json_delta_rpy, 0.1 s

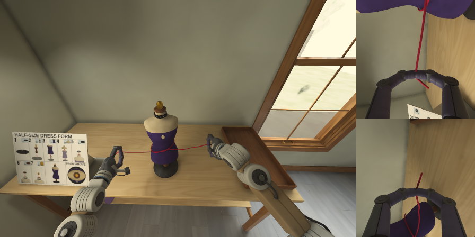R 532 -158 234, 78 13 -61, -60 -10 -79, 0, tips 0 -4 132, 0 7 133. L 490 276 237, 98 0 -21, -21 0 -98, 0, tips 0 6 129, 0 -4 130. Base. Camera 104 0 704, 81 0 -58, 0 -100 0

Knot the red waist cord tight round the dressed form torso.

{"right": {"position": {"x": 0.6, "y": 0.5, "z": -1.8}}, "left": {"position": {"x": -0.3, "y": 0.9, "z": -1.4}}}
